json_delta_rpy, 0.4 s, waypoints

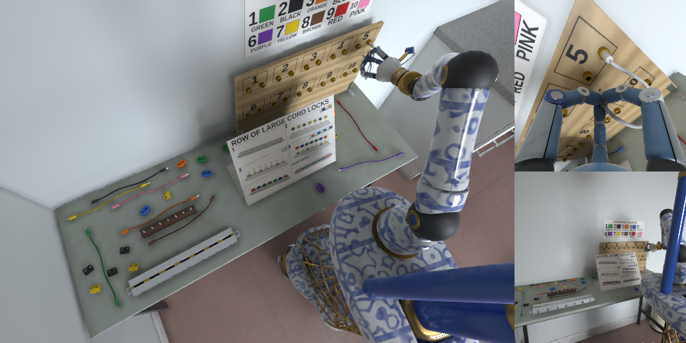R 680 -164 274, 94 19 -30, -27 -14 -95, 6, tips 0 -6 132, 12 6 132, -12 6 132. Base. Camera 32 497 1016, 38 -16 -91, -29 -96 4

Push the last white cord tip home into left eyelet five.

{"arm": {"position": {"x": 13.1, "y": 4.7, "z": 17.1}, "rotation": {"roll": 5.4, "pitch": -4.4, "yaw": -1.1}, "grip": 0.00, "thumb": {"thumb_x": 0.0, "thumb_y": 11.5, "thumb_z": -10.3}, "index": {"index_x": -18.3, "index_y": -9.8, "index_z": -15.4}, "middle": {"middle_x": 18.2, "middle_y": -9.3, "middle_z": -14.9}}, "base": {"forward": 0.2, "left": 0.0, "turn_left": 0.0}}
